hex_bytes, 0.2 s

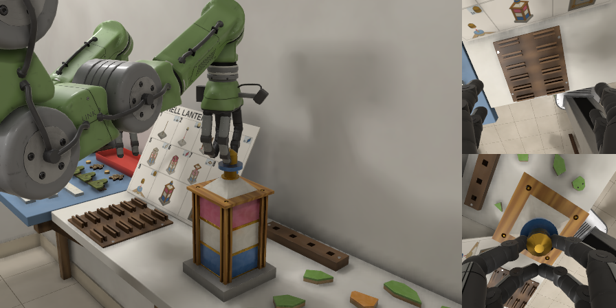R -15 288 906, 0 100 0, -32 0 -95, 22, tips 18 -18 146, 18 20 147, -18 5 142, -18 -7 142. L -276 338 1139, 0 100 0, 46 0 -89, 126, tips 18 74 147, 18 -74 147, -18 -74 147, -18 74 147. Base. Camera 561, 0 30 95, 100 -1 0

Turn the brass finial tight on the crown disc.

8077AA8008127F3D00F1E7FC7CE81C80083982A80082D81E8007C881E800800800800800800000800800800800800800800800800800800800800800800
